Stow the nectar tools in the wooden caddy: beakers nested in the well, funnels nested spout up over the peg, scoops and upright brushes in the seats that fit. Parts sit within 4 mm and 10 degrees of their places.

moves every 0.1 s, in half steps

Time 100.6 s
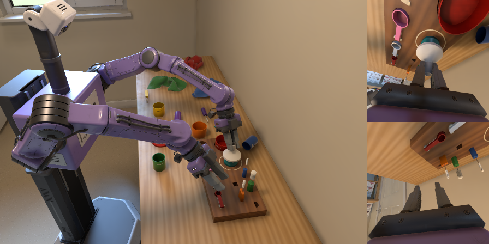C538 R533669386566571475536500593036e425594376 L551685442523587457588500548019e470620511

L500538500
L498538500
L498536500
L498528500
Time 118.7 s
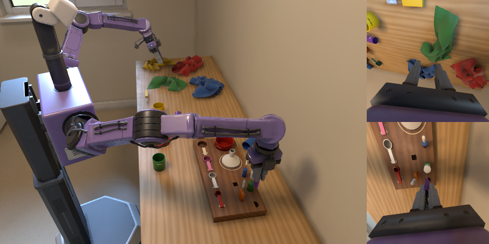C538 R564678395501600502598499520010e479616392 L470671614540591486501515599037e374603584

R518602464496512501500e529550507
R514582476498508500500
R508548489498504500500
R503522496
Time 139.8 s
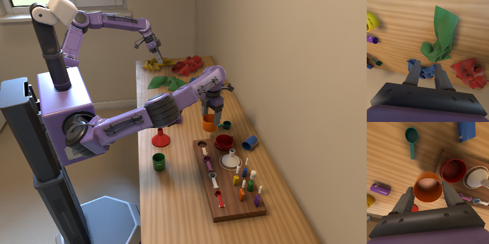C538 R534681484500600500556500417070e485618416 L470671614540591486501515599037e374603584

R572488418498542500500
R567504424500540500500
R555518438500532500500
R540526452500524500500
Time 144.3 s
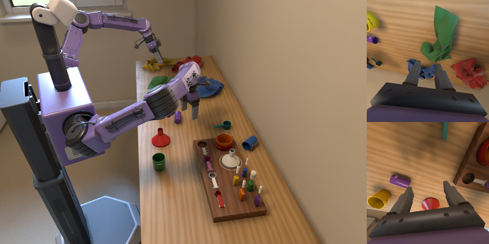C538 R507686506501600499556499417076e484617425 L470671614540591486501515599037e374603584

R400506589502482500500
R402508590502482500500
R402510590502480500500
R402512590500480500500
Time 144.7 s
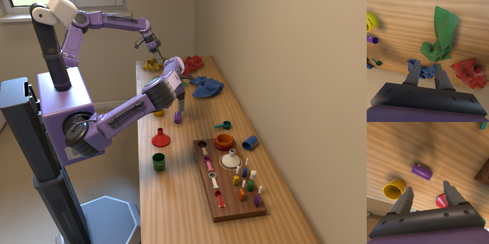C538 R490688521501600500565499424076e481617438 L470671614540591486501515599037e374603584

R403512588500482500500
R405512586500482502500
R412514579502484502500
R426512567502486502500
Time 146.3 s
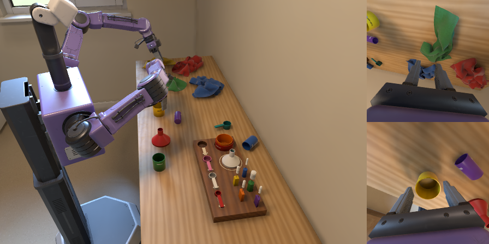C538 R469700541500600500575500434076e474625459 L470671614540591486501515599037e374603584

R500510500
R500504500
hold
hold
R500500500500500500460
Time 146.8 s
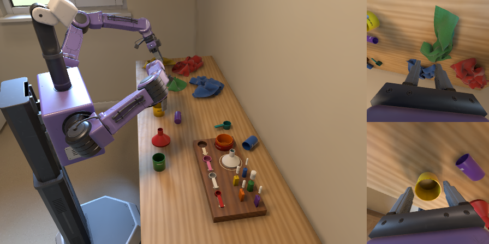C538 R469701541500600500575500434076e474626460 L470671614540591486501515599037e374603584

R500500500500500500460
R500500500500500500460
R500500500500500500490
R500500498500500500490
R500500498500500500490
hold
R500500500
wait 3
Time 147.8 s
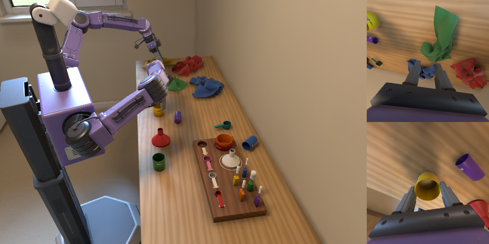C538 R469701541500600500575500434060e474626460 L470671614540591486501515599037e374603584

hold
R507474493500502500500
R519448483500504500500
R541426462500508500500
R562424441500512500500
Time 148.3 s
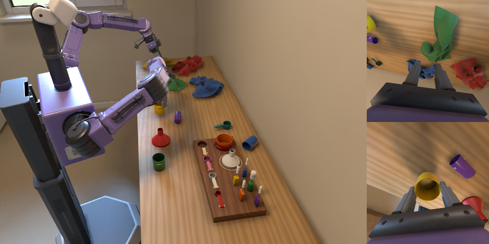C538 R471695539500600500574500433060e475622456 L470671614540591486501515599037e374603584

R579432426500516502500e522454425
R590442417500518502500e523460419
R595454412498518500500e522470416
R598464408498518500500e522480416
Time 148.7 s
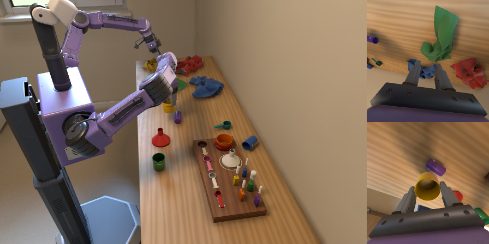C538 R485684526500600501567501426060e479615443 L470671614540591486501515599037e374603584

R598472406498518500500
R600476405498520500500
R600478405498520500500
R600480407500520500500
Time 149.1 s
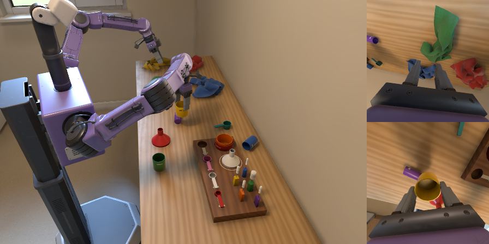C538 R502680510500600500559500419060e482614429 L470671614540591486501515599037e374604584

R600482407500520500500
R600486407500520500500
R600488405498520500500
R600488407498520500500
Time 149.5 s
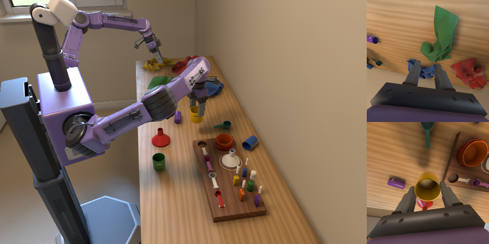C538 R519677494500600500549501413060e483614419 L470671614540591486501515599037e374604584

R600492407498520500500
R600496407500520500500
R598504410500518500500
R591512415500518500500
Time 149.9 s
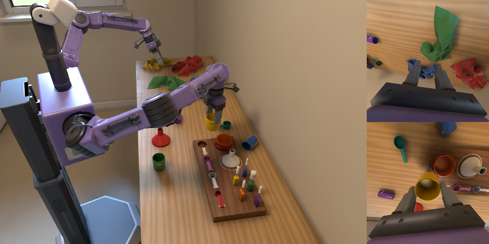C538 R536676479499600500538501408060e484616413 L470671614540591486501515599037e374603584

R574522431498514498500
R553528450498510498500
R529522472
hold
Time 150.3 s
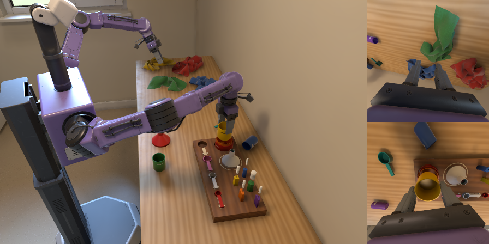C538 R546680469500600500532500405060e486620411 L470671614540591486501515599037e374603584

hold
hold
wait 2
R500508502
R498514502500502498500
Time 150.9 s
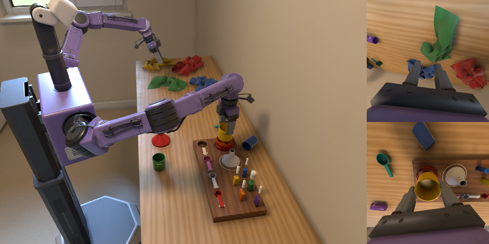C538 R547681469500600500532500405060e486620411 L470671614540591486501515599037e374603584

R498520502
R498520500
R500526500502500498500
R500532500
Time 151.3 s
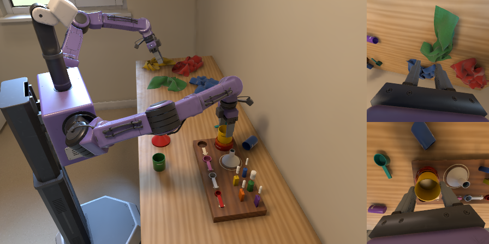C538 R547684469501600500531500405060e486621410 L470671614540591486501515599037e374603584

R500538500
R500538500
R500538500
R498536500
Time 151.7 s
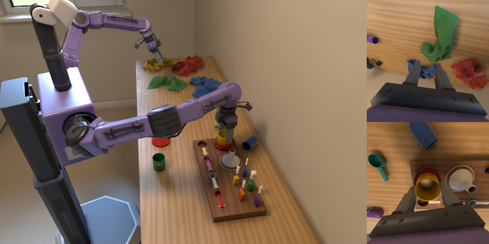C538 R547691469501600501531500405060e487624410 L470671614540591486501515599037e374603584

R498530500
R500518500
R500508500
R500502500
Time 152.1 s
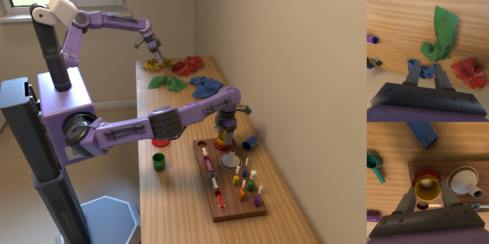C538 R547695469501600501531500405060e488626409 L470671614540591486501515599037e374603584

hold
hold
R500500500500500500514
hold
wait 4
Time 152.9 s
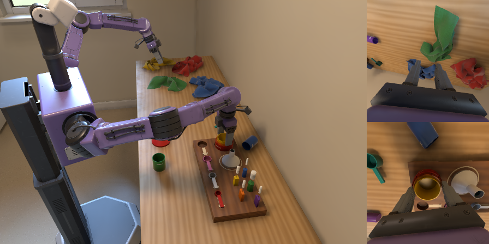C538 R546695469501600501531500405074e488626409 L470671614540591486501515599037e374603584

hold
hold
R501472508
R500448524500500498460
R502438561501498494460
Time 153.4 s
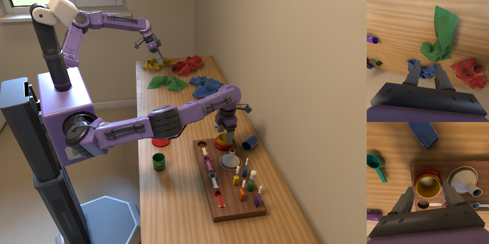C538 R547692470502600501531500405057e488624410 L470671614540591486501515599037e374603584

R500452597501496492470
R502480626504496490500
R502506636504496488500
R506534629504496488500
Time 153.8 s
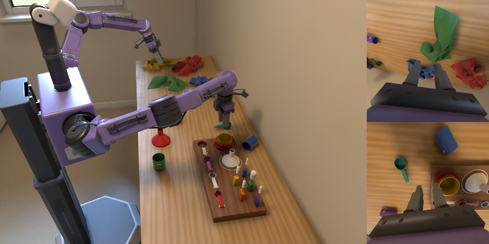C538 R547686488506600502533500406027e487624425 L470671614540591486501515599037e374603584

R504554614504496490500
R504560590503496492500
R501552567503498492500
R502534539
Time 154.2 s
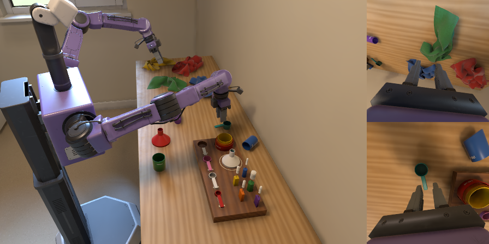C538 R547695505511599504535500406027e486632440 L470671614540591486501515599037e374603584

R501516518
hold
hold
hold
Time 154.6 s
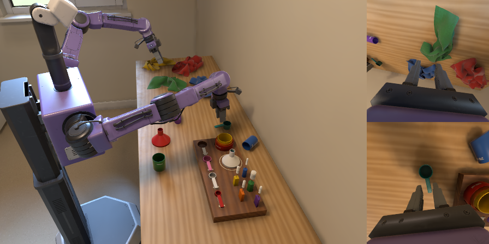C538 R547697507512599504535500406027e486634442 L470671614540591486501515599037e374603584

R500516500
R500530498500498500500
R500544498
R502544498
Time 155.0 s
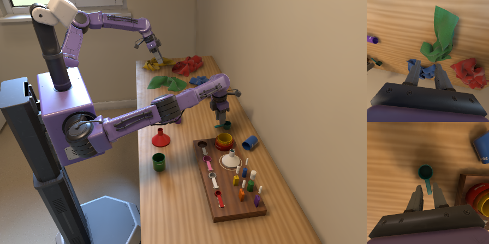C538 R548701507512599504536500407027e486635442 L470671614540591486501515599037e374603584

R502536500
R500528500
R500518500
hold
